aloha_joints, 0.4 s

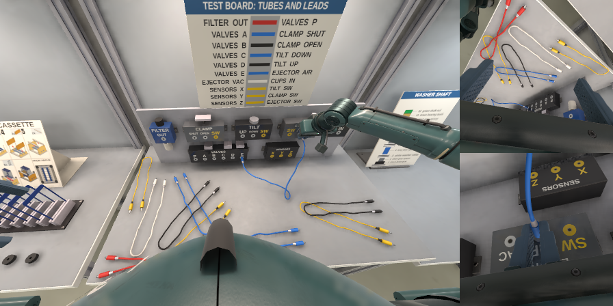R joints 77 60 -85 96 61 -59 43, 584 -327 198, 55 0 -83, 0 100 -1, 10. L joints 93 117 -84 122 112 -85 -56, 263 437 284, 20 -33 -92, 88 47 2, 110. Torso joints 500. Base. Head -3 45. Camera 105 -4 591, 71 -4 -70, -5 -100 0
[1.624, 2.034, -1.462, 2.132, 1.951, -1.482, -0.979, 1.00, 1.352, 1.041, -1.486, 1.669, 1.061, -1.026, 0.750, 0.09, 0.500, 0.000, 0.000, 0.000, -0.051, 0.785]

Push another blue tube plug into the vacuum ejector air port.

[1.621, 2.021, -1.464, 2.124, 1.948, -1.479, -0.974, 1.00, 1.347, 1.010, -1.479, 1.614, 1.023, -0.982, 0.754, 0.00, 0.500, 0.000, 0.000, 0.001, -0.053, 0.784]
